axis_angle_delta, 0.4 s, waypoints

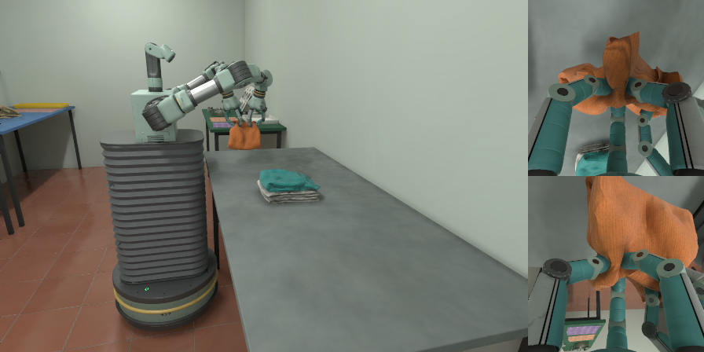R 485 46 197, -18 20 -96, -94 26 23, 11, tips 0 -13 143, 12 5 144, -10 9 144. L 414 64 196, 32 6 -95, 66 70 27, 11, tips 0 15 144, 10 -6 143, -13 -4 143. Base. Camera 156 -1557 473, 23 92 -32, 97 -23 2

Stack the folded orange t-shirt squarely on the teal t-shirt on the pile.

right position: 0.1 -1.7 1.9; rotation: -0.02 0.08 -1.00 9.2; gripper: 0.7; thumb: 0.0 1.8 -1.1; index: -2.4 -1.2 -1.7; middle: 2.4 -1.6 -1.8
left position: 0.5 -0.4 1.9; rotation: 0.00 0.07 -1.00 9.4; gripper: 0.0; thumb: 0.0 -1.9 -1.1; index: -2.2 1.3 -1.7; middle: 2.5 1.1 -1.8
base: 0.0 0.0 0.0
